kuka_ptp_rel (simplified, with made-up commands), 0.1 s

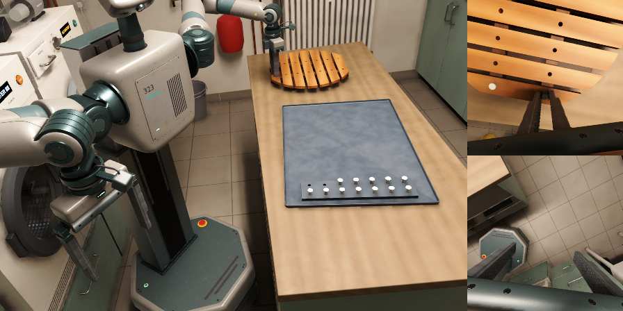R joints -4 113 17 123 -64 87 -143, 402 -450 244, 0 0 -100, 0 -100 0, 128. L joints 80 135 -92 122 -89 79 39, 109 672 50, 0 0 -100, 79 -62 0, 19. Torso joints 664. Base. Camera 901 -672 791, -51 62 -60, 82 56 -12

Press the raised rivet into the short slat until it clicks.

L: PTP_REL {A1 0.01, A2 -0.01, A3 -0.02, A4 -0.05, A5 0.01, A6 -0.01, A7 -0.05}
L: GRIP(32.1)
